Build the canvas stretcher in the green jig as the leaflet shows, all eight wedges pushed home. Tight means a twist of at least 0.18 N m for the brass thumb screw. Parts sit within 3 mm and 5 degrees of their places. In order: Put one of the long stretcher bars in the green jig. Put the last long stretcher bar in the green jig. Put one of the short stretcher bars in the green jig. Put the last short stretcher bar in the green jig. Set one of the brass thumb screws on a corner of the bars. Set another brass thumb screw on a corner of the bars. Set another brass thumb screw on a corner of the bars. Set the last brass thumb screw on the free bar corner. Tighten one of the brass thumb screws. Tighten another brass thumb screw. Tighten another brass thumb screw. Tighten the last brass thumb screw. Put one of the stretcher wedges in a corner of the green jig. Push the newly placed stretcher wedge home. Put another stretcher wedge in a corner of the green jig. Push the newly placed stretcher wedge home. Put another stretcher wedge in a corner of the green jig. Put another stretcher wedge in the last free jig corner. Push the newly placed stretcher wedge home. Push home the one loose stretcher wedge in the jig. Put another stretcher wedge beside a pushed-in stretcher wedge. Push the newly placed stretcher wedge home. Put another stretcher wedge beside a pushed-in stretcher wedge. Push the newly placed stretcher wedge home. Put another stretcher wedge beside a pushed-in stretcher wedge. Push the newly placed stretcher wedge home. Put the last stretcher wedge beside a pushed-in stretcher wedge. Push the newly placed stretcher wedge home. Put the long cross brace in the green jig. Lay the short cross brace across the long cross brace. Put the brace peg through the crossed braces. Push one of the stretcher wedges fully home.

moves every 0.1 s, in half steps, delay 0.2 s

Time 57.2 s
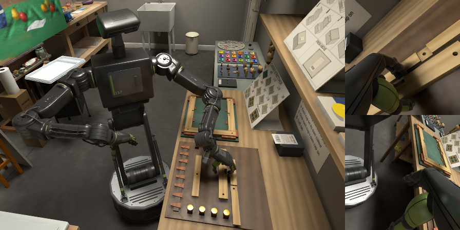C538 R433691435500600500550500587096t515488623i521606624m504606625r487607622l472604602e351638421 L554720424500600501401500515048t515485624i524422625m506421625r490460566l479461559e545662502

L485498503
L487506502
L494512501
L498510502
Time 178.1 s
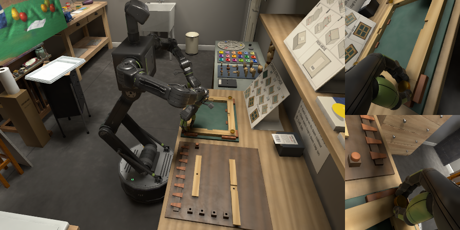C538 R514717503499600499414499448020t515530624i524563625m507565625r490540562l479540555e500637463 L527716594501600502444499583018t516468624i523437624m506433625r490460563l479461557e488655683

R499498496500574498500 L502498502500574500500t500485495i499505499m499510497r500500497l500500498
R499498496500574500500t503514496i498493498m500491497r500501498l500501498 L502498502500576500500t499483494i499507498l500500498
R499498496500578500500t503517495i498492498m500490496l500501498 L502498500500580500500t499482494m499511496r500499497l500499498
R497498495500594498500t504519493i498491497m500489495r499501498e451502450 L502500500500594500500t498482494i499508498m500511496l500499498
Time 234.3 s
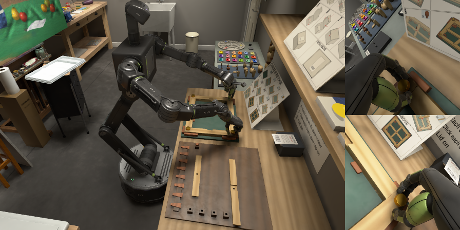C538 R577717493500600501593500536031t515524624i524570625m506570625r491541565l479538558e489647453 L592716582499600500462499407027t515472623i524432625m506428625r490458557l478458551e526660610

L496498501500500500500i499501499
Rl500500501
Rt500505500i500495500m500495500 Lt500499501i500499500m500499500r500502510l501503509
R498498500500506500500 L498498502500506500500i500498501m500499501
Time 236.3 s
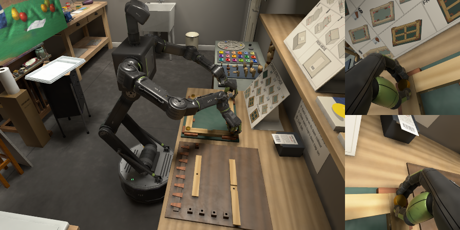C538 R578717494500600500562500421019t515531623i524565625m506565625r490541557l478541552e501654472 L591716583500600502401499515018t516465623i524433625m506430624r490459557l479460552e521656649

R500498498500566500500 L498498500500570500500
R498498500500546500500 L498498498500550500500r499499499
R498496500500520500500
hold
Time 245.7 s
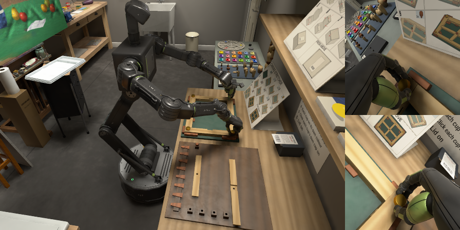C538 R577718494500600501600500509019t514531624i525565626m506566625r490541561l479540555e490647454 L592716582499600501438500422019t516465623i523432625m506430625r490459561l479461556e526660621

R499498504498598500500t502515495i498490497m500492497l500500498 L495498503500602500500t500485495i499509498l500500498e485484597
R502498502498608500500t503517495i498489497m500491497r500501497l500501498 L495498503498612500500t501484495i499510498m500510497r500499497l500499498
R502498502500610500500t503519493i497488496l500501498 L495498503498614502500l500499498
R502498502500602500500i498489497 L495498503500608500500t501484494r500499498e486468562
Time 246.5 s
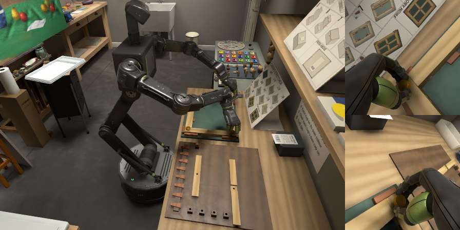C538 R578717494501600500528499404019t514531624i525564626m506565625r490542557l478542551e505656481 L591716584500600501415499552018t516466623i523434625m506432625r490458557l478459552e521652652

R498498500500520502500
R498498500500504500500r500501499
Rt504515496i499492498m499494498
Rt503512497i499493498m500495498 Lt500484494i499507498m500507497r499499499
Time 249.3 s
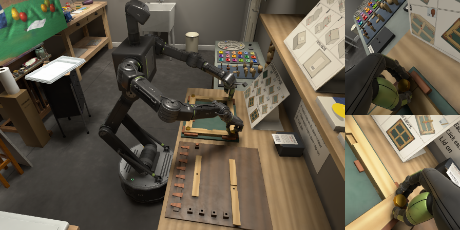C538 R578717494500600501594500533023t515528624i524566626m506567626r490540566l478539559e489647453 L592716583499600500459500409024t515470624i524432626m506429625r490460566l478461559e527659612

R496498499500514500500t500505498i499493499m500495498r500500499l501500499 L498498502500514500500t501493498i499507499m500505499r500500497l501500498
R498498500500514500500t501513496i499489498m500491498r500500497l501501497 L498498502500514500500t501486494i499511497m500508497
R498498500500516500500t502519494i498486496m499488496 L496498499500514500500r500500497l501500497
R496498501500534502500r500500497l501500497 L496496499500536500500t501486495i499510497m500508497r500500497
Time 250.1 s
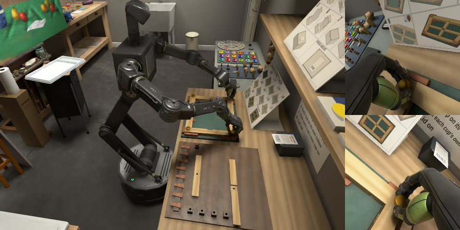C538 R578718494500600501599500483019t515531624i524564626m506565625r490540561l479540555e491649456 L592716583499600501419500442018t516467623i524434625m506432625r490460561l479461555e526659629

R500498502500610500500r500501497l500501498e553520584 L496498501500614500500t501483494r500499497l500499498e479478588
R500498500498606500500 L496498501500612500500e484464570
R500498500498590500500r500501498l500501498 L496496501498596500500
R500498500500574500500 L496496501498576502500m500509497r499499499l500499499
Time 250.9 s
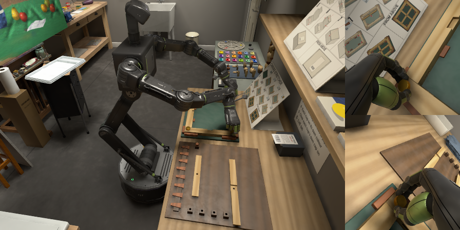C538 R579717494501600499512499401018t514531624i524563626m506565625r490542556l478541551e507655487 L591716584500600502425499566018t515467623i523435625m506433625r490459557l478459551e521651652

L496496497
hold
hold
R498498500500492500500t503516495i498490497m500492497r499501500 L496496497500492500500t501485495i499508498m500507498
R498498500500480500500t501507498i499496499m500496499r500501500 L496496497500482500500t500494498i500503499m500503499
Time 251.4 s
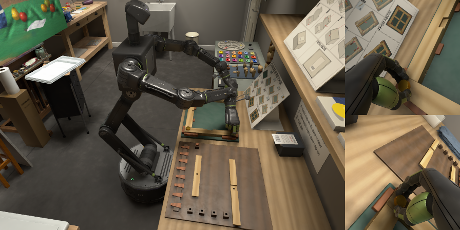C538 R579717494501600499508499400018t514531624i524563626m506565625r490542556l478541551e507655488 L591716584500600501428500569018t515467623i523435625m506433625r490457556l478458551e521651652

R496498499500460500500t500499500i500501500m500501500r500499500e488494457 L497498495502460500500t500501500i500499500m500499500
R496498499500442500500t499497500i500503500m500503500r500499500 L497498495502438500500t501503500i500497500m500497500
R496498499502430500500t499495500i500504500m500505500 L497496495500426498500i500496500m500497500
R494498497502418500500 L499498496500412498500i500497500
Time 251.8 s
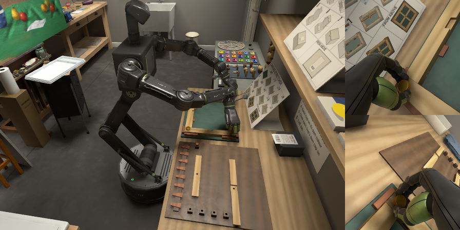C538 R579717494500600499530499405021t515529624i524565626m506566625r490542556l478541551e504654479 L591716584500600501414499552021t514469624i524434625m506431625r490457556l478458551e521652651

R494498497500408500500m500501500e458486421 L501498496500402500500t500501500i500499500
R494498497500404500500t500499500i500502500r500500503l500500503 L501498496500398500500t500504500m500502500r500502504l500502504
R496498497502404500500r500499504l500499503 L500498498502398500500t500505501r500501503l500501503
R496498497502406500500t501499501r500499507l501498506e463482450 L500500498502400500500i500499500m500501500r500502507l501502506e519510400
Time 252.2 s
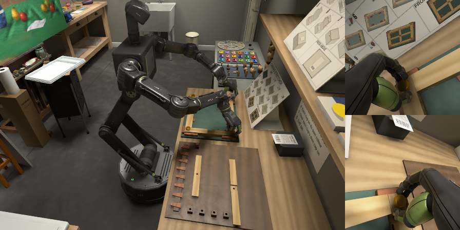C538 R578718494500600499581500441029t514525624i524568626m506570625r490542556l478541551e496652462 L591716583500600501401500488026t515471623i524431625m506429625r490457556l478458551e524657640

R496496497502410498500 L500498498502404500500
R498496498502422498500t501499500m500501500r500500504l500500503e488472477 L498498500500418500500r500501504
R498498498502436500500r500500502l500500502 L496500501500430502500m501501500
R498496500500444500500 L498500502500438502500r500500501l500500501
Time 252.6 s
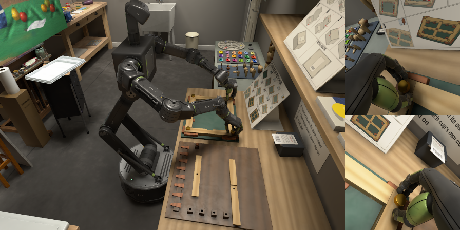C538 R577718494499600500600501505031t515524625i524570626m506569625r490541564l479539557e490647453 L592716582500600500433500425031t515475624i524430625m506429625r490459563l479461557e527659621

R500496500500462498500i499500499 L498498502500460502500
R500496500500484498500
Rr500500501 L498498502500498500500m500503500
Rl500500501
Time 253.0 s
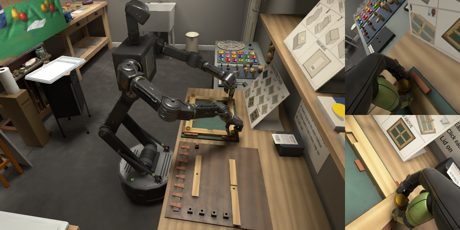C538 R577718493500600501592500538031t515524624i524570625m506570625r490540565l478539559e489646453 L592717582498600500465499406031t515476624i524430625m507429625r490459564l478461558e527658610

Lm499503499
Rt500503500i500498500m500497500 Lt500497500i500502500r500500502l500500501
R498498502500504500500t500504500i500497500m500495500 L496498499500504500500t500495500i500504500m500501499
R498498502500510500500t500504500 L496498499500510500500m500501500
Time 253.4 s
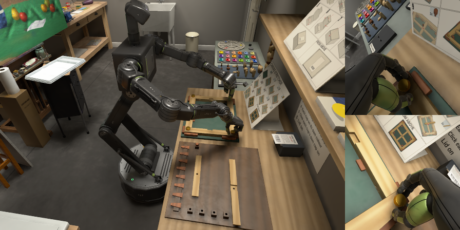C538 R577718493500600501592500539031t515524624i523570625m506570625r490540566l478539560e489646453 L592717583498600500465499406030t515475624i524431625m506430625r490460565l478461558e527658610

R498498502500514500500t500504500i500497500m501500500 L496498501500514500500t500496500i500499500m500501500
R496498501500514500500t500503500i500501500 L496496501500514500500t500499500i500501500
R496498501500514500500t500503500 L498498502500514500500t500494498i499504499m500504498r500500498l501500499
R498498500498514500500i500499500m500497499 L498498502500514500500t501487495i499508498m500508497r500500497l501500497
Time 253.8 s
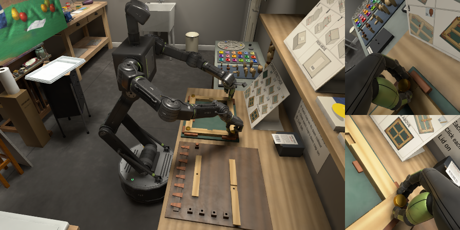C538 R577718494500600501595500531024t515529624i523567625m507568626r490540566l478539560e489646453 L592716582498600500457500410025t515470624i524431625m506429626r490459566l478461559e527659613

R498498502498514500500t501508498i500494499m499493498r500500498l501500498e507494505 L498498500500514500500t502482493i499510497m500510496r500500497
R497496504500516500500t501516495i499490498m499489497r500500497 L496496499500516500500t501485495r500500497
R497498504500538500500t502518493i499490497m499489496l501500497e502522509 L496496501498540500500i499510497m500510497r500500497l501500498e499494545
R497498504500566500500t502519493i499490497m500489496r500500497e504542519 L496496501498570500500r500500497l501499498
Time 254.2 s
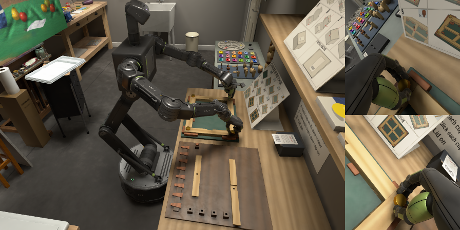C538 R577718494500600500598500520020t515531624i524566625m506566625r490541564l479539558e490645453 L592717583498600501447500415019t516466623i524433625m506431624r490460563l479461556e527659617

R497498504500586500500r500500497l501500498 L496496501498590500500i498509498r500500497l500499498
R499498504500600500500r500500497l500500498 L493498503500604500500r500500497l500500498
R501498504500608500500r500500497l500500498 L493498503500612500500t501485495l500500498e479482598
R502498502498610500500 L495498503498614500500r500499498l500499498
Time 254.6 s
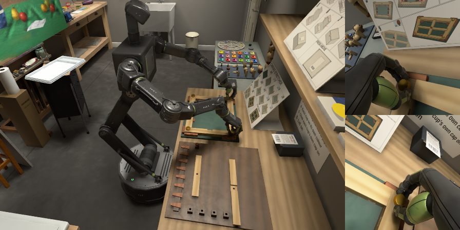C538 R577718494500600500592500461019t515532624i524566625m507565625r490540561l479539555e493653459 L591716583499600501407500463018t516466623i524434625m506431625r490460559l479460554e525658636

R502496502498608500500t503519494i498491498r500501497l500501498e556510598 L498496502498604500500e486468562
R502496500500602500500 L498496500498562498500
R504498499500596500500 Lt501487495i499507498m500508497r499499499l500499499
R500498500500566502500t505520493m499491497r499501498l500501498 L498496498500502500500t500491497i500505499m500506498
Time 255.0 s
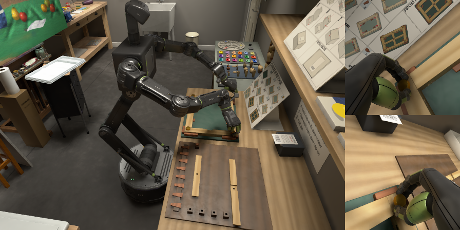C538 R578718494501600499537499407019t514531624i524565625m507565625r490541558l479540553e503656478 L591716584501600501405500531018t516466623i523434625m506432625r490459557l479459552e522652650

Lt500490497
Lt500490497r500499499
hold
Rt504517495i499493498m500492497r500501500
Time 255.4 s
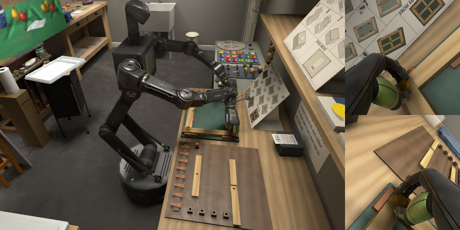C538 R579717494500600499509499400019t514531624i524565625m506565625r490542556l478541551e507656488 L591716584500600501405500532019t516467623i524435625m506432625r490458556l478458551e522652650

R498498500500494500500t502507498i499497499m500497499 L498496498500494500500t500496499i500502499m500502499
R498498500500484498500t500499500i500501500m500501500r500499500 L498496498500484500500t500501500i500499500m500499500r500501500
R498498500502456498500t500497500i500502500m500503500r500499500 L496498497500456500500t500503500i500497500m500497500
R496498497502424500500t500496500i500504500m500504500e471494419 L497498495500424500500i500497500e517514452
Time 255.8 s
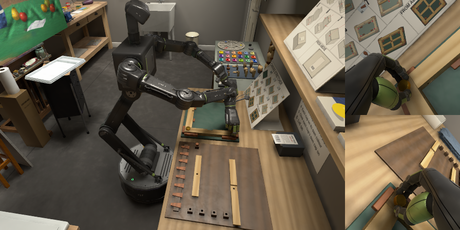C538 R579717494500600499514499401021t514531624i523566625m506566625r490542556l478541551e506656486 L591716584500600501403500526021t515468623i524434625m506431625r490458556l478458551e522653649

R494498497500408500500i500503500 L499498496500406500500
R494498497500404500500t500497500i500501500l500500501 L503496496502402500500
R494498499502402500500t500497500r500500503l501498502e458484423 L500498498502402500500t500503500r500500502l500501501
R494498499502402500500r500499504l501498505 L500498500502402500500t500504500m500502500r500501504
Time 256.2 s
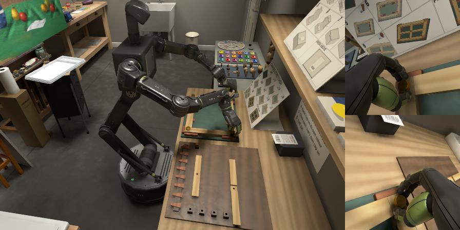C538 R578718494500600499570499428028t514527624i524570625m506570625r490541556l478541551e498655468 L591716583499600500407499464025t515470623i524432625m506429625r490458556l478458551e525656637

R494496499502404500500r500499507l500499504 L500498502502402500500t500504501l501503503e511502390
R496498497500408500500t501499501i500501500m501500500l500500503 L500498500502406500500r500501503
R498496498500418498500r500500504e483474472 L498498500502434500500l501501502
R498498498502430498500r500500502l501500502 L496500501502472500500m500502500r500500502l500500501
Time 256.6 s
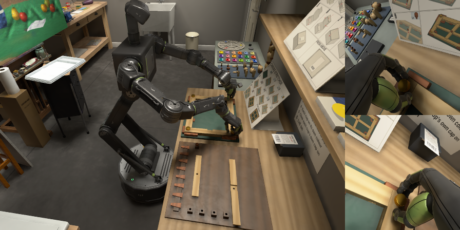C538 R577718494499600500600501492030t514524624i524569625m506570625r490540563l478540556e490650455 L592716582499600500454499411029t515475624i524431625m506429625r490460560l479461554e528657615

R498496498502438500500r500500502 Lm500503500
R498496500500454500500l500500502 Li499500501l500499501
R500496500500478498500 Lm500503500
Rl500500501 Lm500503499
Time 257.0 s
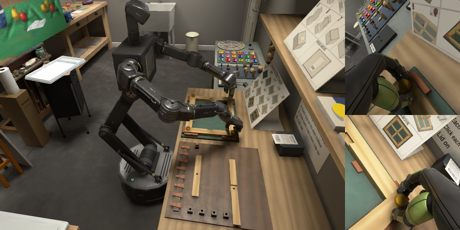C538 R577718493499600500593500536031t515524625i524570625m507570625r490540565l479539558e489647453 L592717582498600500465500406030t515475624i524431625m506429626r490460562l479461555e527657610

Ll500500501
Rl501500501 Li500500499m500503499
R498498502500504500500t500506500i500496500m500495500 L498498502498502500500t500496500i500507500m500501500r500500504l500501504
R498498502500508500500 L498498502498508500500i500506500
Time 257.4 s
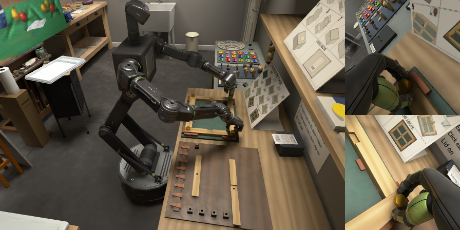C538 R577718493500600501592500539031t515524625i524570625m507570625r490540566l478539559e489648453 L592717582498600501465500406030t515475624i524431626m506430625r490460562l478460556e527657610

R497498504500512500500t500506500i500496500m500494500 L496496499500514500500t500496500i500499500
R498498502500514500500t500502499i500499500m500498499 L496498499500514500500t500496500i500498499
R496498501500514500500t500508497i499497499m499496498r500500499l500500499 L496498499500514500500t500497499i499507499m500503499l501500500
R496498501500514500500t501516495i499493498m499492497r500500497l500500497e506494503 L498498502500514500500t501491497i499512498m500507498r500500497l501499498
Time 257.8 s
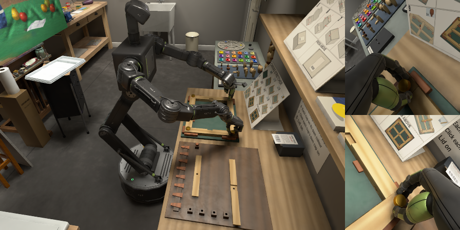C538 R578718494500600501595500531023t515529625i524567625m507566626r490540566l479539559e489647453 L592717582498600500458500409025t515470624i524431626m506429626r490460566l478461559e527658613

R498498502500514500500t502520493i499490497m499489495 L498498502500514500500t501484495i498515497m500510497
R498496500498514500500t502511497i499494498m500492497r500500497l501500497 L496496499498514500500t501483494i498514496m500510496r500500497l501500497
R498498502500530502500t502512496i499494498m500492497r500500497l501501498 L496496497498528500500t501483494r500500497l500500498
R498498502500556502500t501512497l501501498 L496498499500552500500r500500497l500500498e500494553
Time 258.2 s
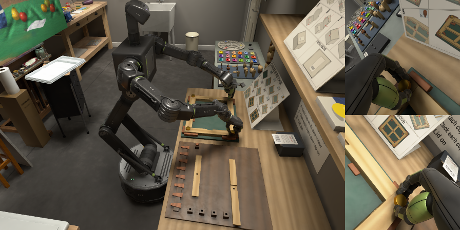C538 R577718494500600501598500521019t515532624i524566625m506566625r490540563l479539556e489647453 L592717583499600500449500414019t516467623i524435626m506432625r490460563l479460557e527658617

R497496504498576500500i499494499r500500497l500500498 L494496499500570500500r500500497l500500498
R499498504498592500500t501513496l500500498 L494496501500584500500t502485495m499509497r500500497l500499498
R500498502500606498500i499493498r500501497l500500498 L494498501498596500500t502490497i499510497m500506498l500499498
R500498502500612498500t502516495i499492498m500491497l500501498 L494498501498602500500t502487496i498511497m500507498r500499497l500499498e481482586
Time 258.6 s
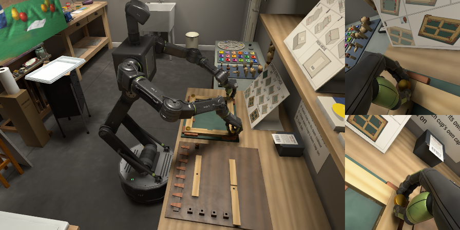C538 R578718494499600500595500469020t515531624i524566625m506566625r490540559l479540554e493650458 L591716583499600501414500448018t515467623i524435626m506432625r490460560l479460554e526657632

R502498500500612500500t502518494i499492498m500490496 L496496501500600500500t502488496l500499498
R502496500500608502500t502519494i499491498m499489496r500501499l500501499 L496496499500568500500t502487496i498511497l500499498
R502498498500602500500l500501499 L496496499498526500500t502485495i498512496m500509497r499499499
R498498498500576500500r499501499 Lt502483494i498513496
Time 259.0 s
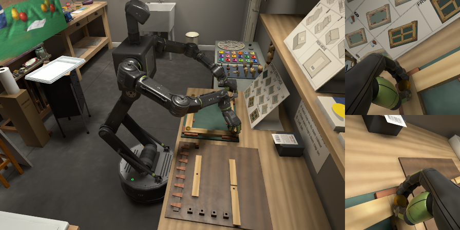C538 R578718494500600500542500409019t514531624i524565625m507566625r490541557l478541552e503655476 L591716583500600502401500512019t515467623i524435626m506432625r490459557l478459552e523654647

R496498499500538500500 Lr499499499
Rt504516495i499494498m500491497r500501499 Lr500498499
Rt503513496i499496498m500493497
Rr500501499
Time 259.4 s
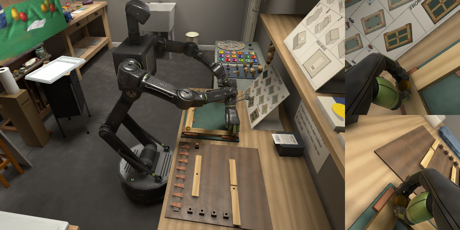C538 R579718494501600499508499400019t514531624i524564625m506565625r490542556l478542551e507655488 L591716583500600501401500515018t515467623i524436626m506433625r490458556l478458551e522653648

R498498500500494500500t501507498i499497499m500496498 L498496498500496500500t501491497i499506498m500505498r500501500
R498496500500488500500t499500500i500499500m500499500r500499500 L498496498500488500500t501500500i500501500m500501500
R496496499500466500500t500498500i500501500m500502500e491496464 L499498496502460500500t500502500i500498500m500498500
R496498499500432500500t500496500i500503500m500504500 L499498496502420502500t500504500i500496500m500496500
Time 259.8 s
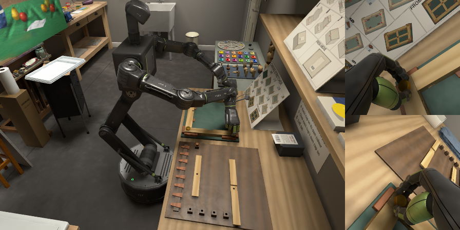C538 R579717494500600499512499401021t515531624i524566625m506566625r490542556l478542551e507655487 L591716583500600501401500511020t515468623i524435626m506432625r490458556l478458551e522654647

R494498497500410500500t500496500i500504500m500504500 L501498496500392500500e524516409
R494498497502404500500i500502500 L502496498500384498500i500497500
R494498497502406500500t500497500m501500500r500499502l500498504e460484423 L502496500502386498500
R494498499500412500500m500499500r500499506l500499503 L500498502502390500500t500502500i500498500m500501500r500501502l500501501
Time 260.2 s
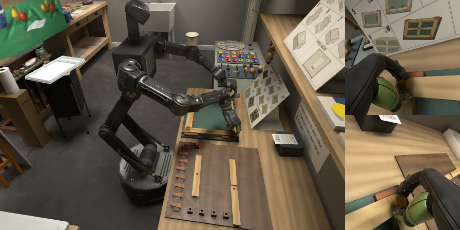C538 R578718494500600500566500425029t514526624i524569625m506571625r490542556l478542551e499654469 L592716582499600500416499446027t515472623i524431626m506428625r490458556l478458551e526657631

R496496499500414498500r500499505l501498506 L500498502502408500500m500502500
R498498500502412498500l500500503 L496498501502446500500l500501501
R496498497502414500500r500500502l500500503e476476465 Lm500503500r500500502l500500502
R496496497500424500500t500499500r500500502l500500502 L497496504
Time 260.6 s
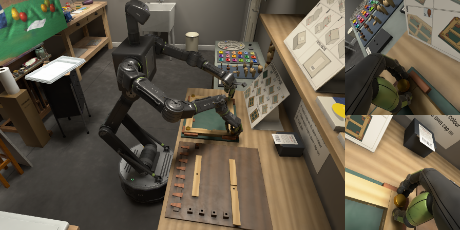C538 R577718494500600500598500482030t515525624i524569625m506569625r490540562l478540556e491651456 L592717582498600500464499407030t515473623i524429626m506428626r490459558l478459552e527658611

R498496498500436500500m501501500r500500502e500480492 Lm500504499
R500498500502442500500i500500501r500500502 Lr500500501l501500501
R500496500502462498500r500500502
R498496502500484498500l501499501 Lm500503499
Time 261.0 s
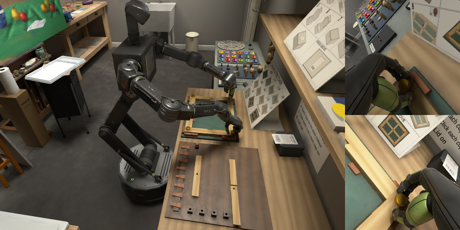C538 R577718494499600500595501532031t515524624i524570625m506570625r490540564l478540558e489646453 L592717582498600500465499406029t515474623i524429626m507429626r490459559l478459554e527658610

Rr500500501
Ri500500499
R498498502t500503500i500494499m500496500r500500501 Lt500500501i500506499r500501506l501502505
R498498502500506500500t500504500m500495500 L498498502500504500500t500498501i500507500m500501500
R498498502500510500500i500498500m500495500 L496498501500510500500i500506500l500501504
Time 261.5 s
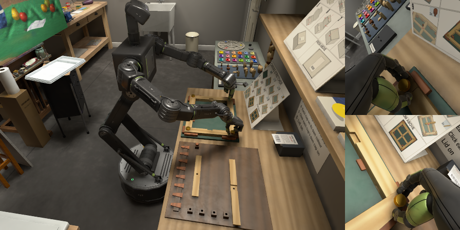C538 R577718494500600501592500539031t515524624i524569625m507570625r490540565l479539559e489647453 L592717582498600500465500406029t515474623i524429626m507429625r490459560l478459554e527658610

R498498500500514500500t500504500i500502500m499500500 L496498501500514500500t500496500i499500500
R496498499500514500500 L496498499500514500500t501500500i499503499
R496498501500514500500t500503500 L496498499500514500500t501494498i499507498m500504498r500500499l500500499
R498496502498514500500i499497500m500496499 L498498500500514500500t501488496i499511497m499508497r500500497l501500497e502492511
